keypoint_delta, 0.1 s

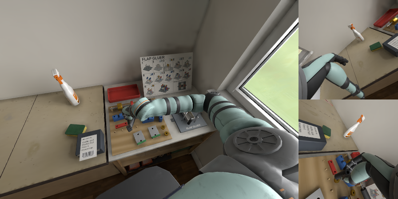R -84 526 307, -1 100 0, -73 -1 69, 10, tips 12 27 105, 18 50 106, 3 49 105. L -484 355 -3, 1 100 0, 46 -1 -89, 81, tips 13 10 103, 18 -89 104, 3 -90 105. Base. Head -27 44. Camera 1385, 4 76 65, 100 -5 0

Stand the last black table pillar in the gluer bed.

R561494511494500506509501492t501509497i499493498m500498499 L500500500500500500500500500 B500500500
